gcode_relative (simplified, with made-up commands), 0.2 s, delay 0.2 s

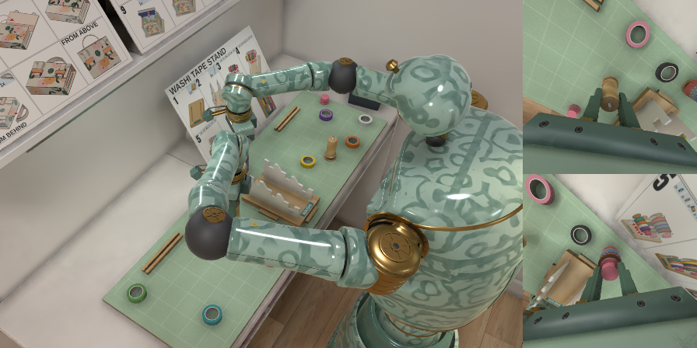R 601 -42 115, 0 0 -100, 81 -59 0, 28. L 499 141 104, 0 0 -100, 35 -94 -1, 28. Base. Camera 36 753 1048, 36 -58 -73, -85 -53 0

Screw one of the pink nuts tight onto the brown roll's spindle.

T1 G91 G1 X0.0 Y0.0 Z0.0 A0.0 B0.0 C0.0 S38.0
T2 G91 G1 X0.0 Y0.0 Z0.0 A0.0 B0.0 C0.0 S0.0
